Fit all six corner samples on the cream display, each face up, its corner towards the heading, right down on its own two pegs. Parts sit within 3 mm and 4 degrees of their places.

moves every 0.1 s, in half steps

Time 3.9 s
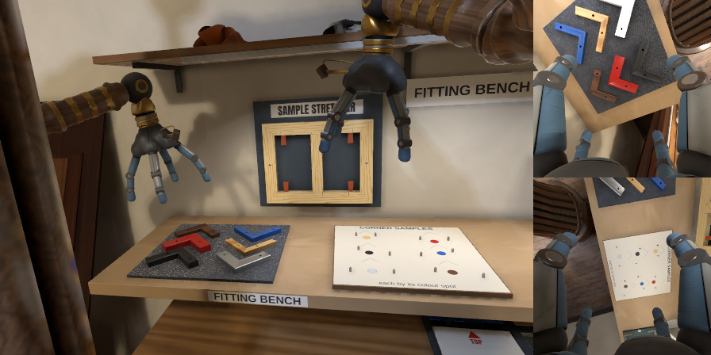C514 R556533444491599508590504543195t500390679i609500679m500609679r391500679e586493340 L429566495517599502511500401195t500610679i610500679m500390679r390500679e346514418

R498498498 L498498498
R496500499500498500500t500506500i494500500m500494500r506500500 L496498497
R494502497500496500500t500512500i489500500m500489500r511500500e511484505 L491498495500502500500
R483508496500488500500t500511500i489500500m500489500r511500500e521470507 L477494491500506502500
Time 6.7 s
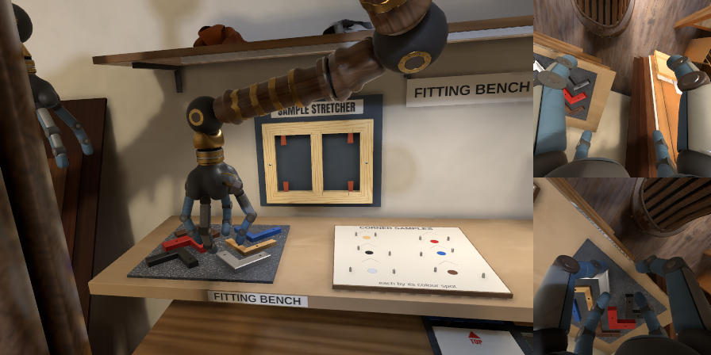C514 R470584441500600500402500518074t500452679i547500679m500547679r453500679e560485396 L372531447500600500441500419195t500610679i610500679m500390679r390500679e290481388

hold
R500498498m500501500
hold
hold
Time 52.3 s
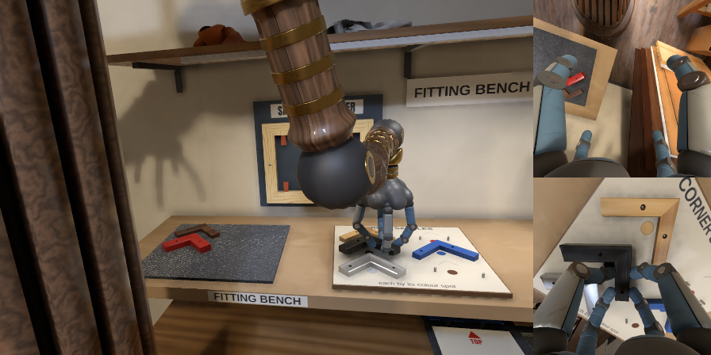C514 R574605465500600500598500481038t500471678i530501678m501529678r471499678e526531372 L371531477500600500441500420195t500610679i610500679m500390679r390500679e288481417

R502508498
R502510498
R502510498
R499508496
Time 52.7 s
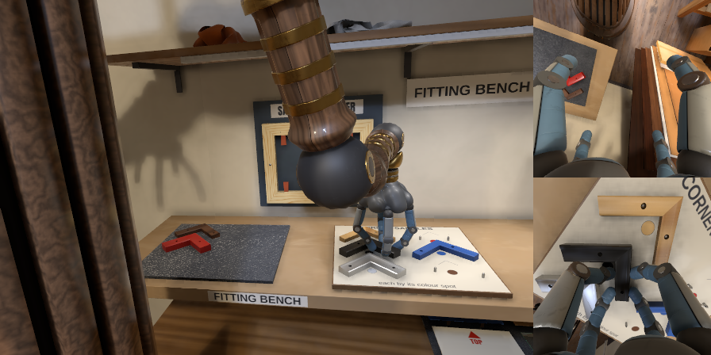C514 R574607465500600500598500481038t500471678i530501678m501529678r471499678e526531372 L371531477500600500441500420195t500610679i610500679m500390679r390500679e288481417

R499504496
R502502498
Rm493492496r508507496
hold
Ri492496497m496493497r507504497
Rt500503499i496497499m497497499r503503499
R502500498t500499500i501500500m500501500r500500501
Rr499500500
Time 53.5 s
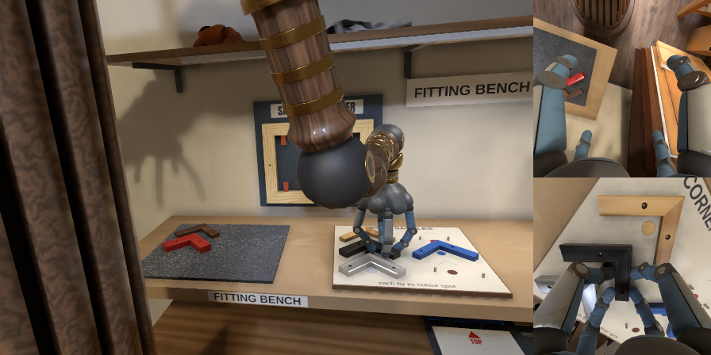C514 R574608465500600500598500481040t500470678i531502678m502530678r470498678e526531372 L371531477500600500441500420195t500610679i610500679m500390679r390500679e288481418

R502498498t500498500i502499500m500502500r498500500
R502494498t500498500i502499500m499502500r497501500
R500488498t500496500i504499500m499504500r496501500
R500478498t500489500i510499500m499510500r490501500
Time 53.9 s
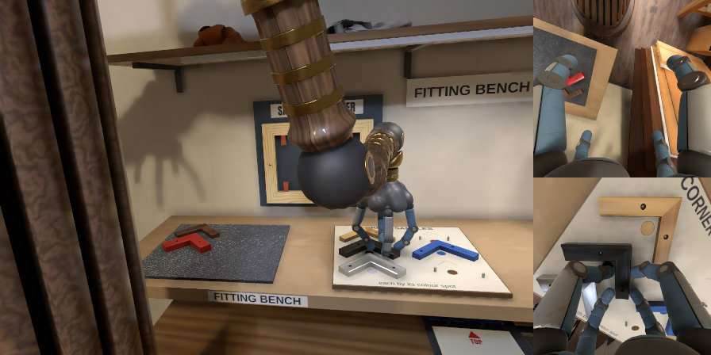C514 R574606465500600500598500481047t500466678i534501678m501533678r467499678e526531372 L371531477500600500441500420195t500610679i610500679m500390679r390500679e288481418

R499470496t500485500i515499500m499515500r485501500
R490466499i512499501m499513501r487501501
R476466503
R451472508
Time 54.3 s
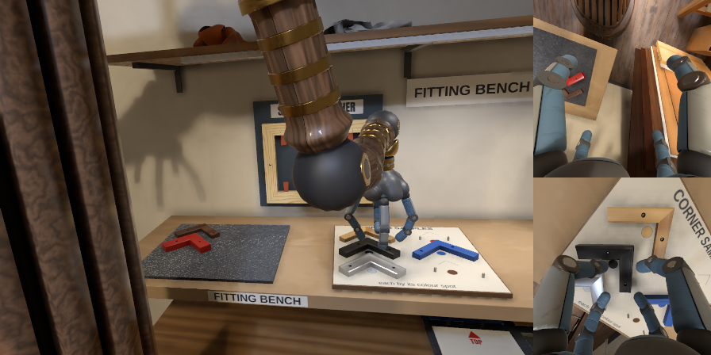C514 R571599465500600500598500481074t500453678i547500679m500547679r453500679e524532372 L371531477500600500441500420195t500610679i610500679m500390679r390500679e288481417

R425480514500500500500t500499501
R404488518e465508496
R390496520e465508496
R382500523
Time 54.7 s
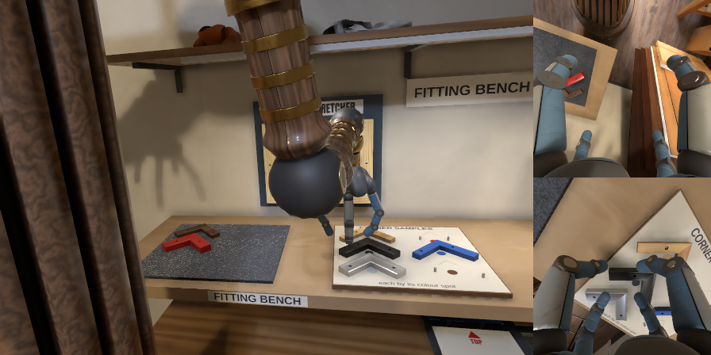C514 R548597470500600500598500481076t500452679i548500679m500548679r453500679e516534371 L371531477500600500441500420195t500610679i610500679m500390679r390500679e288481418

R380500524
R382500523
R382500521
R382500521
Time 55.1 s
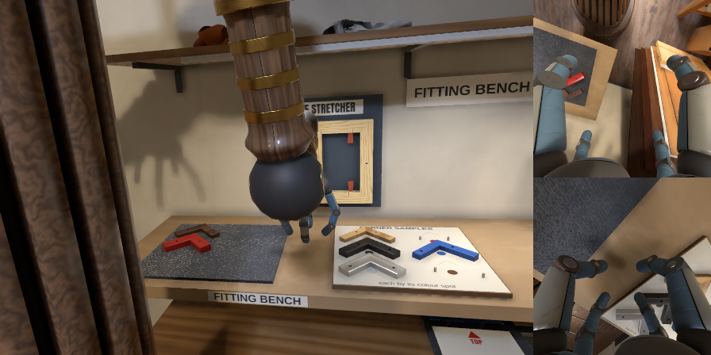C514 R522597476501600500598499481076t500452679i548500679m500548679r453500679e509535372 L371531477500600500441500420195t500610679i610500679m500390679r390500679e288481418

R382498523
R382498523e511496525
R382500523e516492532
R384502523e515490540
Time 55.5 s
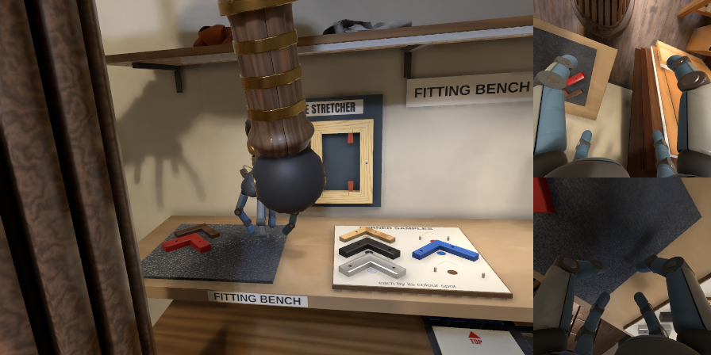C514 R495597481501600500598499481076t500452679i548500679m500548679r453500679e510534377 L371531477500600500441500420195t500610679i610500679m500390679r390500679e288481418

R380504524e512488549
R382508523e509484557
R382512523e504480566
R384516523e497478569
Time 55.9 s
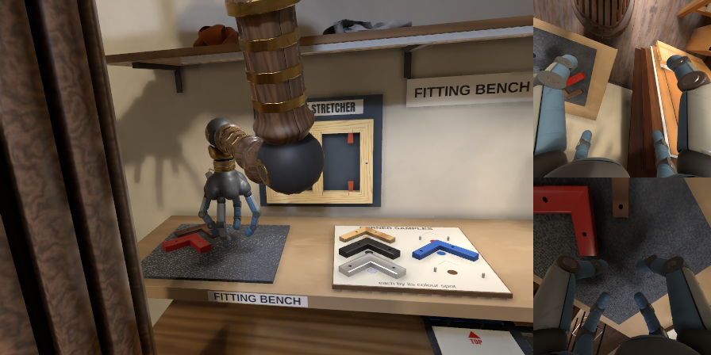C514 R469600487501600499598498481076t500452679i548500679m500548679r453500679e511530390 L371531477500600500441500420195t500610679i610500679m500390679r390500679e288481418

R390518522e487478570
R408516518e482478561
R429514513
R457510510
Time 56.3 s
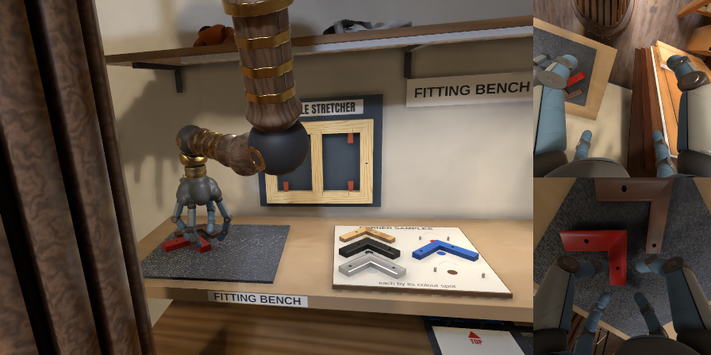C514 R449604490501600499598499481076t500452679i548500679m500548679r453500679e507526403 L370531477500600500441500420195t500610679i610500679m500390679r390500679e288481418

R480508505
R494502501
hold
hold
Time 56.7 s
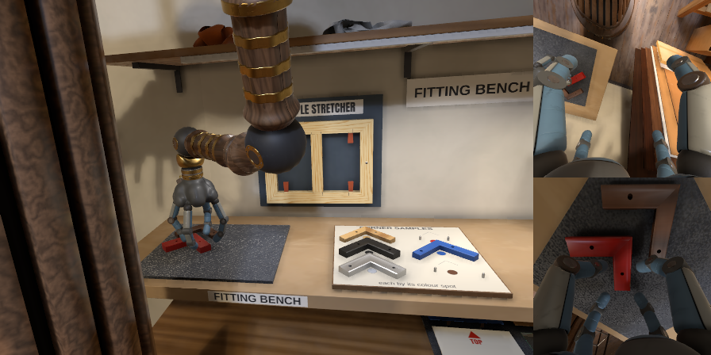C514 R448604491500600500598500481076t500452679i548500679m500548679r453500679e506525405 L371531477500600500441500420195t500610679i610500679m500390679r390500679e288481418

hold
R502506498502498500500t500502500i498500500m500499500r501500500
R500510498t500506500i495500500m500495500r505500500
R500512498i495500500
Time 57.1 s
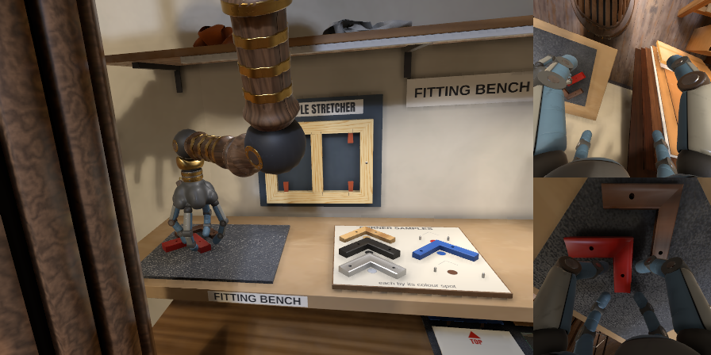C514 R447606491500600501598500482069t500456679i545500679m500545679r455500679e506525404 L371531477500600500441500420195t500610679i610500679m500390679r390500679e288481418

R502512500t500506500i494500500m500495500r505500500
R502510498t500506500i494500500m500495500r505500500
R502506498t500506500i494500500m500495500r505500500
R501504496t500506500i494500500m500495500r505500500
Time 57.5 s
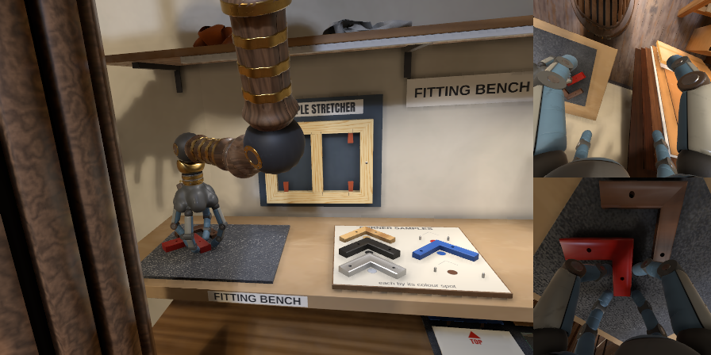C514 R448608491500600501598500482056t500463679i538500679m500539679r461500679e506525405 L371531477500600500441500420195t500610679i610500679m500390679r390500679e288481418

Rt500506500i494500500m500495500r505500500
R502500498t500503500i499500500m500495500r505500500
Rt500500499m500495500r505500500
Rt500503499i496499499m500498499r502500499
Rt500507497i490499496m499494497r505501497
